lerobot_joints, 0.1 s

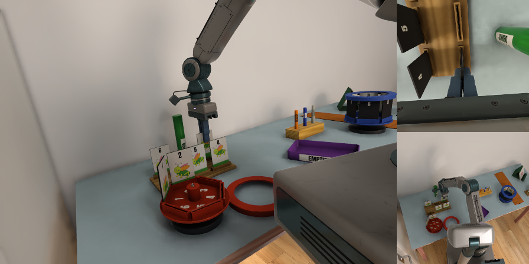R joints -7 48 24 93 -26 44 -64, 575 218 90, 0 0 -100, 96 27 0, 3. Torso joints 522. Camera -104 379 311, 94 -20 -27, -24 -96 -12
{"j1.pos": -6.7, "j2.pos": 48.3, "j3.pos": 23.7, "j4.pos": 92.8, "j5.pos": -25.9, "j6.pos": 44.3, "j7.pos": -63.6, "grip.pos": 3, "t1.pos": 522.3}

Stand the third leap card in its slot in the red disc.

{"j1.pos": -6.1, "j2.pos": 44.5, "j3.pos": 24.9, "j4.pos": 93.6, "j5.pos": -24.0, "j6.pos": 47.2, "j7.pos": -63.0, "grip.pos": 0, "t1.pos": 522.4}
